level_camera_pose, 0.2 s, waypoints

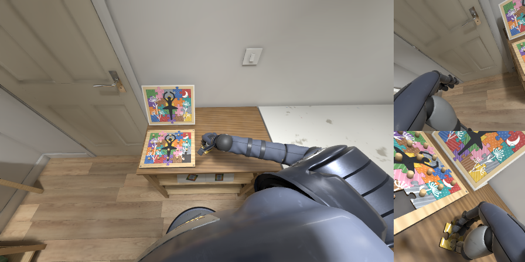R 56 673 374, 0 100 0, -44 0 90, 12, tips 15 33 125, 23 60 126, 6 61 125, -10 40 66, -21 39 59. L -451 313 42, 0 100 0, 44 0 -90, 96, tips 15 12 123, 21 -106 124, 4 -106 125, -13 -107 122, -28 -104 102. Base. Head -26 54. Camera 698, 0 81 59, 100 0 0
R514668344500600500456500590012t500500500i500500500m500500500r500500500l500500500 L387578261500600500544500410096t500500500i500500500m500500500r500500500l500500500 B500500500 E500500

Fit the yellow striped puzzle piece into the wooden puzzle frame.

R514669344500600500456500590000t500505500i500493500m500495500
